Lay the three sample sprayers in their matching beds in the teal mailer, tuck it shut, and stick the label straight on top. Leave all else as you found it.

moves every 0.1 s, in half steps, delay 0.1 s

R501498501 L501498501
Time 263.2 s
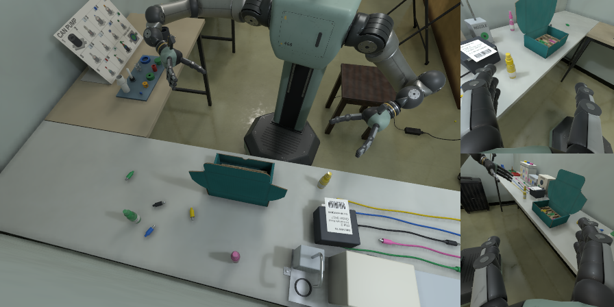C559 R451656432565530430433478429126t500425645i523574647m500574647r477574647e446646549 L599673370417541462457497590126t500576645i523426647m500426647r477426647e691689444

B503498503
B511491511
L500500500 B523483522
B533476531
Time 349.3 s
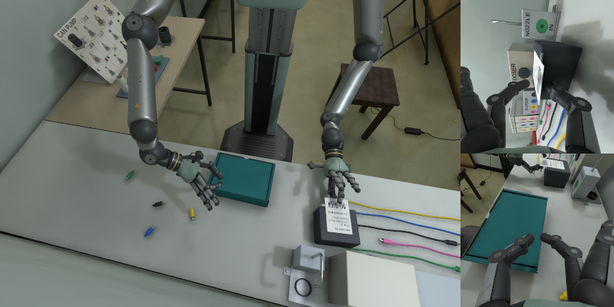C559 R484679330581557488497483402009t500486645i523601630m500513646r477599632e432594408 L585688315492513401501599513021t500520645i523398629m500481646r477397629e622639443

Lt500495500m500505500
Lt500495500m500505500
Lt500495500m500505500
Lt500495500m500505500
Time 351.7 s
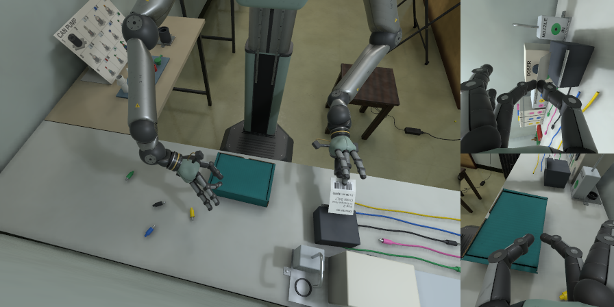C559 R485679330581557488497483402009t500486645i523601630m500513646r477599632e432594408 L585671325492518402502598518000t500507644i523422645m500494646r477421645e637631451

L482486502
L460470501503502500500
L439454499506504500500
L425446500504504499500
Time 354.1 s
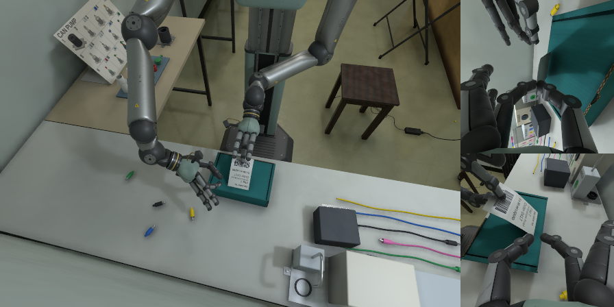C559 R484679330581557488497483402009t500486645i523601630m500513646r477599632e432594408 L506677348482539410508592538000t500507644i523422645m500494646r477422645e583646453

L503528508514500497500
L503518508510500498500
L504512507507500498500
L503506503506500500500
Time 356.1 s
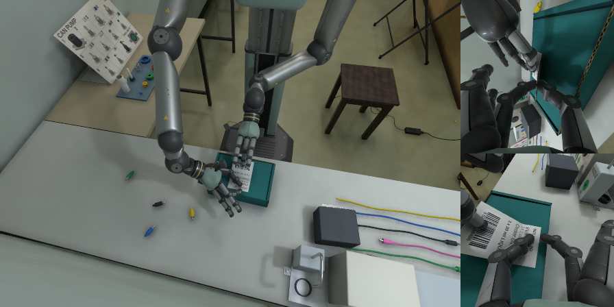C559 R501689328581557487497482402009t500486645i523601630m500513646r477599632e449601404 L507683349483547414509588546000t500507644i523422645m500494646r477422645e582646454

hold
Rt500499500 Lt500493496m500511495r500501500
R501502504 Lt500497499m500504499r500501500
L501498501501500499500t500501500m500499500r500499500
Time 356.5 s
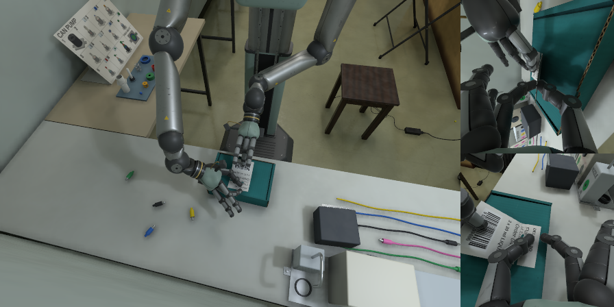C559 R501689328581557487497482402009t500486645i523601630m500513646r477599632e449601404 L507683349483547414509588546000t500507644i523422645m500494646r477422645e582646453

R500504503 L501496501r500499500
R500504503t500498501 L500496500503500500500t500501500m500499500
L500496500504500499500t500501500m500499500e501500490
L500498500507500498500t500504500i500497499m500497500r500497499
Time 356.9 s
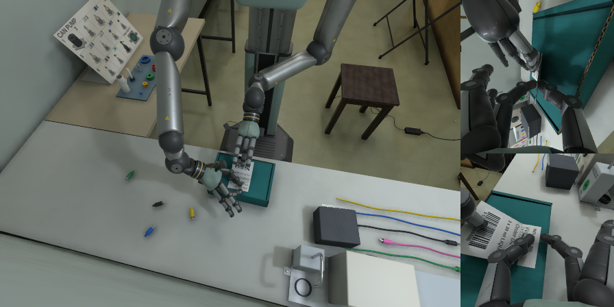C559 R501689328581557488497482402008t500486644i523601630m500513646r477599632e450601404 L507682349483550415510587548000t500509645i523422645m500492647r477421645e582646453

Rt500497501 L501498499510500498500t500508500i500490495m500493500r500490495
L500498497514500497500t500513500i500486493m500490500r500485491
L500498497518500496500t500517499i500486492m500488500r500485491
Rt500497502 L500498497521500495500t500517499i500487491m500490500r500487491
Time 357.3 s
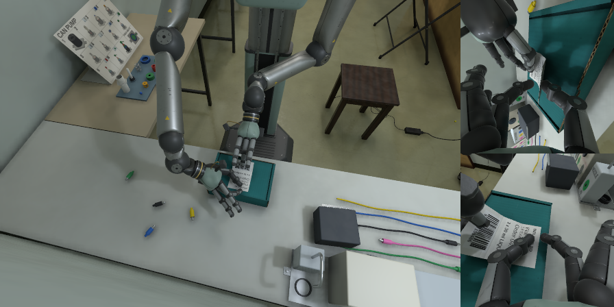C559 R501689328581557488497482402009t500486644i523601630m500513646r477599632e450601404 L506682348484558420512581557018t500519645i523409638m500484646r477408637e579646451

L500500497523500494500t500514499i500489492r500491493
L501500496523500494500i500492493r500495495
Rt500496502 L500500497523500494500i500495496
L501500499523500494500t500501500r500497498
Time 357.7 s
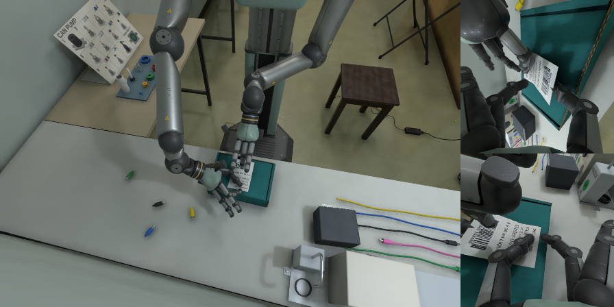C559 R501689328582557488497482402009t500486645i523601630m500513646r477599632e450601404 L506683348486570430515571569036t500532644i523399631m500477646r477402633e575646448

L501498499524500493500t500499500i500497497r500495496
R501506504 L501498499524500493500t500497500i500498498r500496496
L500500497523500494500t500496500r500497497e487490451
L501500499520500494500t500496500i500498498r500498498
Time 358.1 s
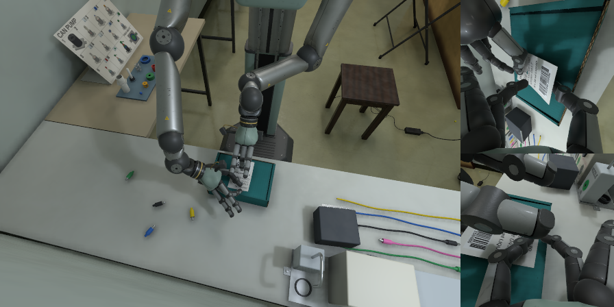C559 R501689328582557488497482402009t500485645i523601630m500513646r477599632e450601404 L506684347490583445519556581035t500530644i523399631m500477646r477400632e569643438

L503498497516500496500t500496501r500497498e498490456
L503500500510500498500t500496501
hold
L503498503t500497500
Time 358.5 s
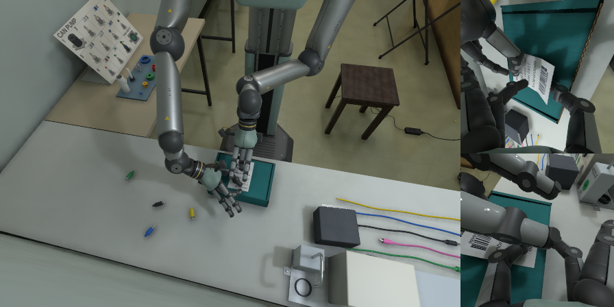C559 R501689328582557488497482402009t500486645i523601630m500513646r477599632e450601404 L506684347492587452520549585031t500526645i523399631m500477646r477398630e569642433

L503498503t500498500r500499499
L504498504t500498500
Rt500496501
L501498504
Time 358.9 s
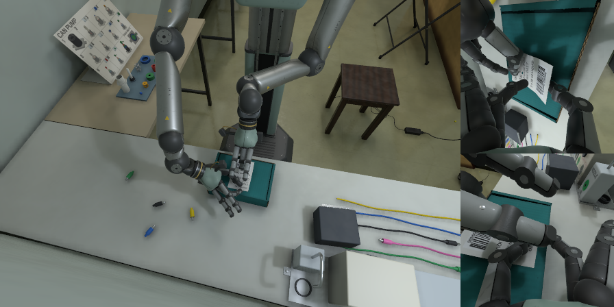C559 R501689328582557488497482402009t500486645i523601630m500513646r477599632e450601404 L506684348492587452520549585029t500524645i523399631m500477646r477398629e569642433

L501500504
L503500506501500499500t500501500
L503498506
L501498504500500500500
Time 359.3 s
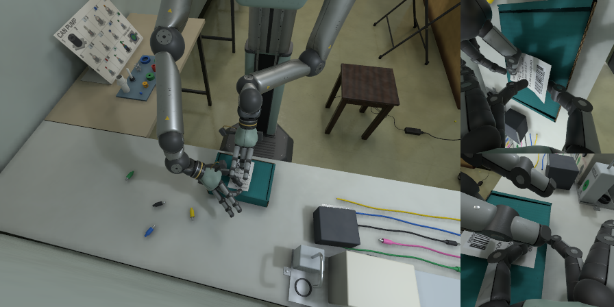C559 R501689328582557488497482402009t500485645i523601630m500513646r477599632e450601404 L507684349492588452520548585028t500523645i523399631m500477646r477397629e570642433

Lt500501500
L503498503
L504498504
L503498506
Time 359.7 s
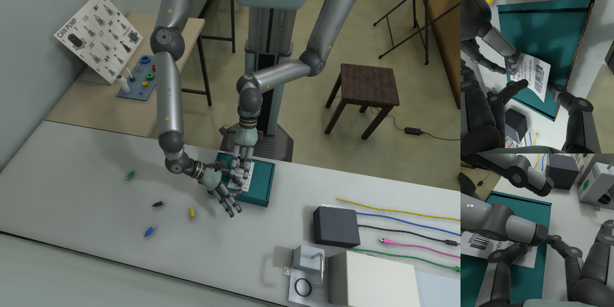C559 R501689328582557488497482402009t500485645i523601630m500513646r477599632e450601404 L507684349492587452520548585029t500524645i523399631m500477646r477397629e570642433

hold
L503498506
L504498507
L504498510
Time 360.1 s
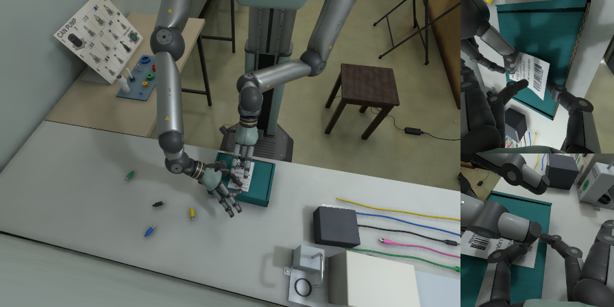C559 R501689328582557488497482402009t500485645i523601630m500513646r477599632e450601404 L507684350492587452520548585029t500524645i523399631m500477646r477397629e571642433

L503496514
L506494523
L513490530499500501500
L532484539490500502500
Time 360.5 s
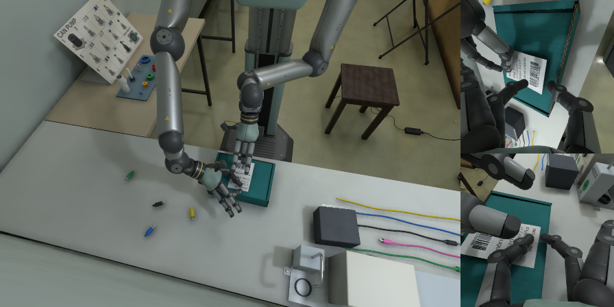C559 R501689328582557488497482402009t500485645i523601630m500513646r477599632e450601404 L508683354492587452520549585029t500524645i523399631m500477646r477397629e573643432

L553480549482500504500e566516536
L573478554473500507500e584520582
L581476554469500509500e595512615
L583474553466498509500e612496603
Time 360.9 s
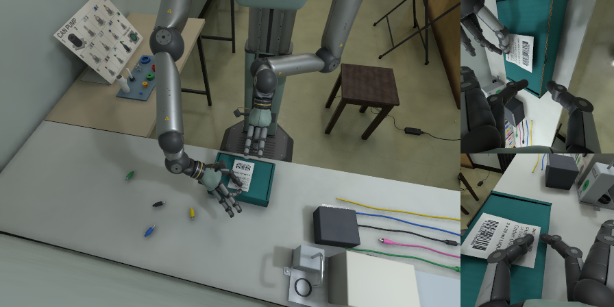C559 R501689328582557488497482402010t500485645i523601630m500513646r477599632e450601404 L523678366488576437517564575029t500524645i523399631m500477646r477397629e592646448

Rt500496502e504502501 L578474549466498509500e620482572
Rt500496502 L558480537475500506500
L536488524484500504500
L517494511490500502500
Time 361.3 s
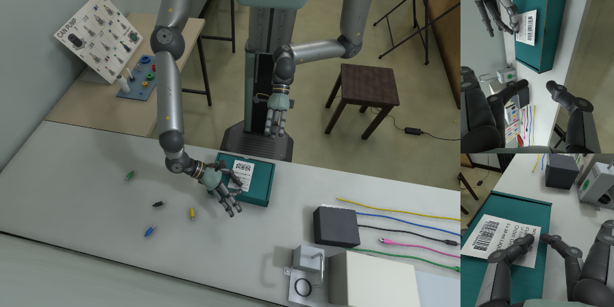C559 R501689328581557487497482402009t500486645i523601630m500513646r477599632e450601404 L535673374485563424513578561029t500524645i523399631m500477646r477397629e613642460

hold
L500500500500500500500
hold
hold
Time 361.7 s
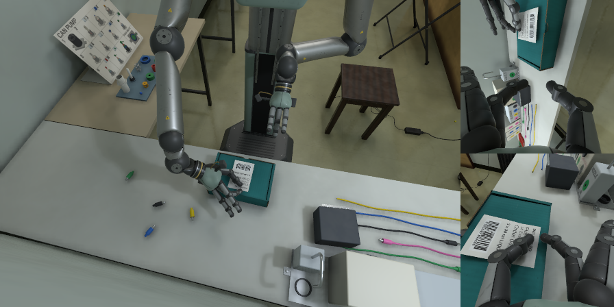C559 R501689328581557487497482402009t500485645i523601630m500513646r477599632e450601404 L536673374484562423513579560029t500524645i523399631m500477646r477397629e614642460

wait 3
L501500499
hold
hold
L501500501
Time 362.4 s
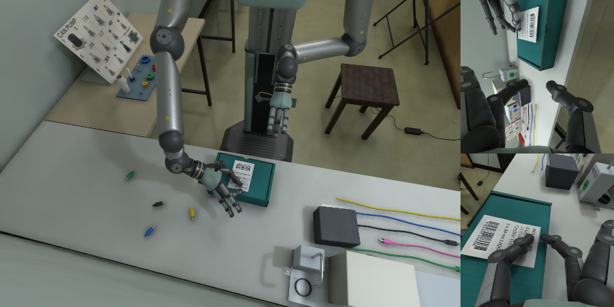C559 R501689328581557487497482402009t500485645i523601630m500513646r477599632e450601404 L536673374485562423513579560029t500524645i523399631m500477646r477397629e614642460

hold
R500502508
R500490511t500495502
R502482521
R506480537t500499500
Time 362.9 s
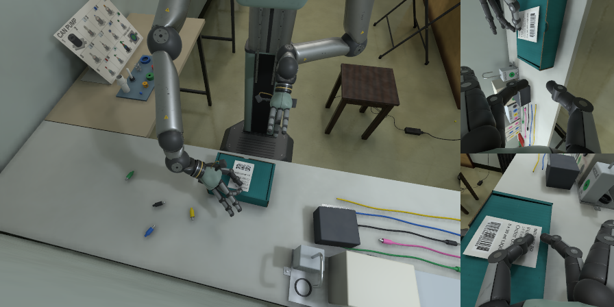C559 R501689329581557488497483402011t500484646i523601630m500513646r477599632e447601405 L536673374484562423513579560029t500524645i523399631m500477646r477397629e614642460

R508490544500498500500t500502499
R506506537t500503498
R505518521t500503499
R504516510
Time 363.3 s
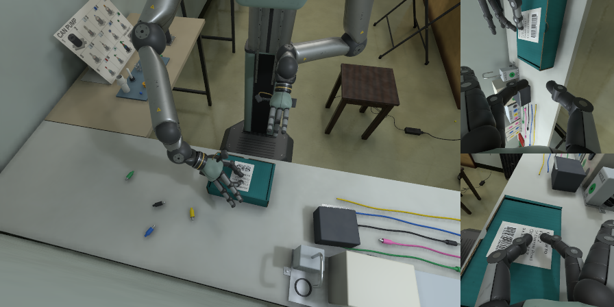C559 R502688336581557488498482402012t500483646i523601630m500513646r477599632e435601410 L536673374485562423513579560029t500524645i523399631m500477646r477397629e614642460

R503508503
hold
R502498507
R502488510
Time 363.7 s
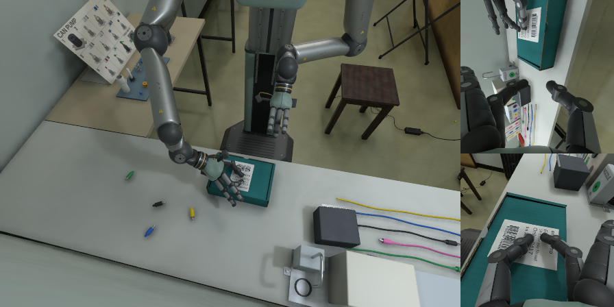C559 R503690337581557488498483402009t500486645i523601630m500513646r477599632e436602411 L536673374485562423513579560029t500524645i523399631m500477646r477397629e614642460

R506480520
R509482537
R510494544
R509510534
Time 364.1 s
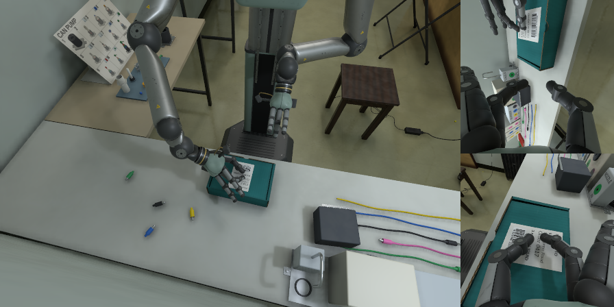C559 R504687343581557488498483402009t500485645i523601630m500513646r477599632e428602416 L536673374485562423513579560029t500524645i523399631m500477646r477397629e614642460

R506518520
R502518510
R503510503
R501504501
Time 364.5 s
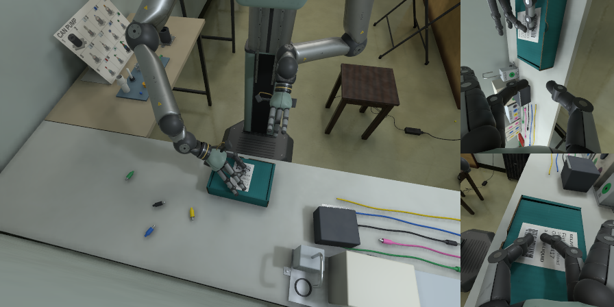C559 R505690346581557488498483402009t500486645i523601630m500513646r477599632e428604417 L536673374485562423513579560029t500524645i523399631m500477646r477397629e614642460

R499496501
R496480501
R496466501t500499500
R496464504
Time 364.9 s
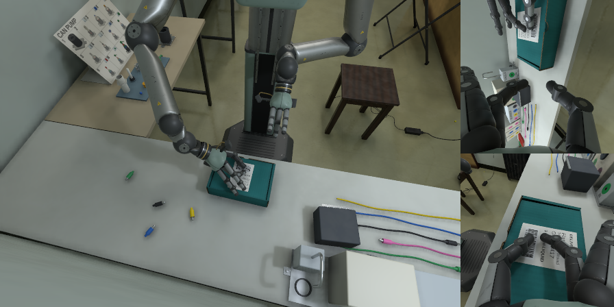C559 R504687346581557488498483402009t500486645i523601630m500513646r477599632e425603418 L536673374485562423513579560029t500524645i523399631m500477646r477397629e614642460

R497474506
R499488504
R501496501
hold
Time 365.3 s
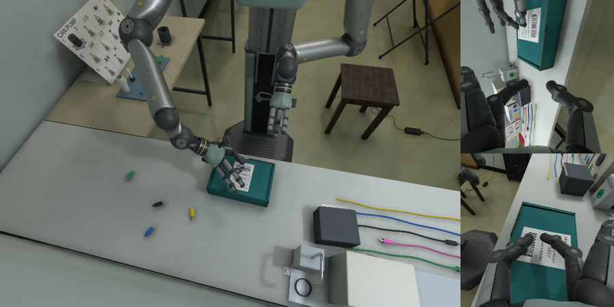C559 R504683347581557488498482402010t500485645i523601630m500513646r477599632e423601419 L536673374485562423513579560029t500524645i523399631m500477646r477397629e614642460

hold
R487486510t500497500m500504500 L503496506t500504500m500496500
R473472519t500493500m500508500e465478516 L506492508t500507500m500493500
R455458529t500490500m500510500 L511488514t500510500m500490500
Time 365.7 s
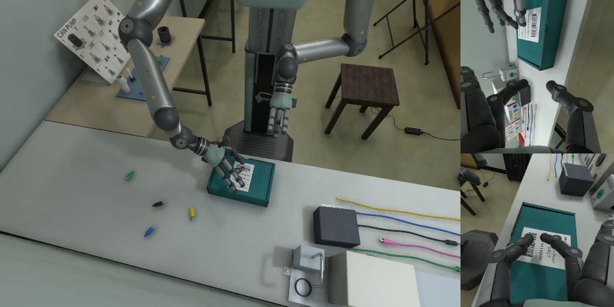C559 R502681347581557488498483402012t500484645i523601630m500514646r477599632e419599420 L537673374484562423513579560033t500526645i523399631m500475647r477397629e614642460

R441450540t500488500m500512500 L514484520m500493500
R433448546t500488500m500512500 L517480525e509492531
R431450548t500488500m500511500 L523476528e508488547
R433452546t500492500 L523476525e509490539
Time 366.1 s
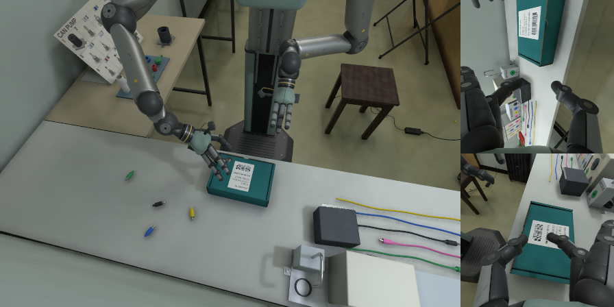C559 R489671356581557488498482402038t500472645i523601630m500527647r477599632e405592431 L540669378484562423513579560049t500534645i523399631m500468647r477397629e617640467

R441458543 L519482521e510492524
R457468533500500500500 L514488514e506494520
R472478520 L509492508e500496520
R489490509 Le497500514
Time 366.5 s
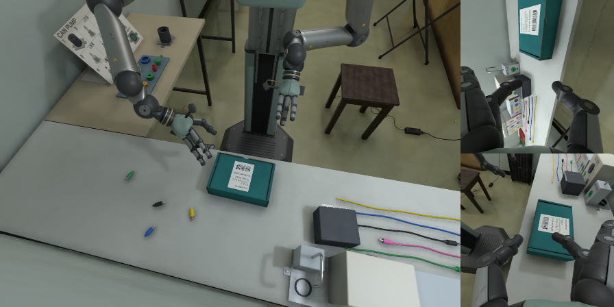C559 R477664363581557487497482402049t500466645i523601630m500533647r477599632e399587439 L543666382484562423513579560049t500535645i523399631m500467647r477397629e618639471

hold
hold
R503498503
hold
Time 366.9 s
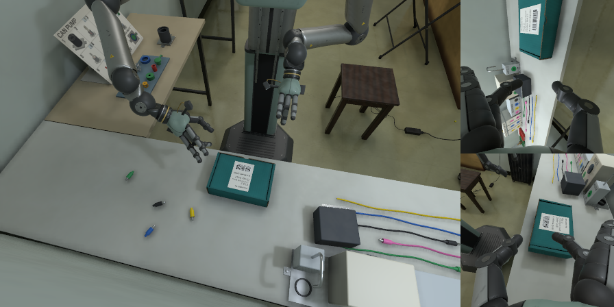C559 R476663364581557488497482402049t500466645i523601630m500533647r477599632e398586440 L543666382485562423513579560049t500535645i523399631m500467647r477397629e618638473

hold
hold
hold
hold
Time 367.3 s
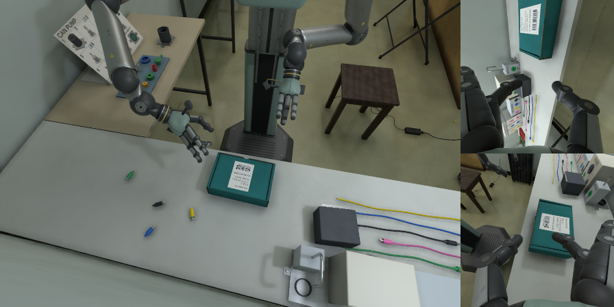C559 R476663364581557488497482402049t500466645i523601630m500533647r477599632e398586441 L543666382485562423513579560049t500535645i523399631m500467647r477397629e618638473

hold
hold
hold
hold
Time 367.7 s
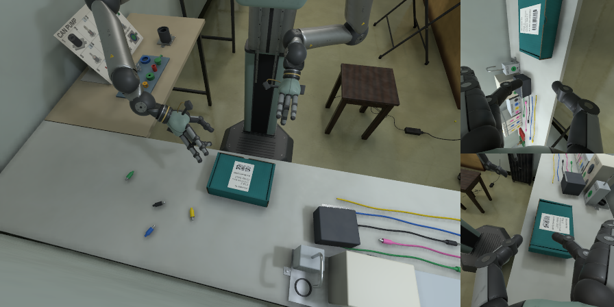C559 R476663364581557488497482402049t500466645i523601630m500533647r477599632e398586441 L543666382485562423513579560049t500535645i523399631m500467647r477397629e618638473

hold
hold
hold
hold
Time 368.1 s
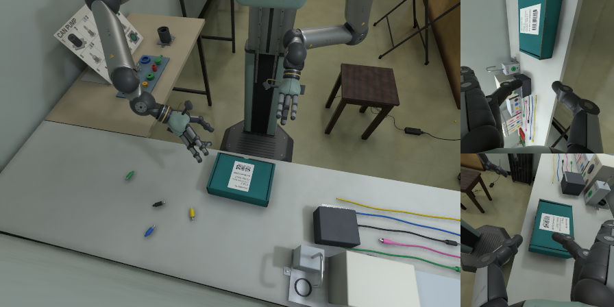C559 R476663364581557488497482402049t500466645i523601630m500533647r477599632e398586441 L543666382485562423513579560049t500535645i523399631m500467647r477397629e618638473

done
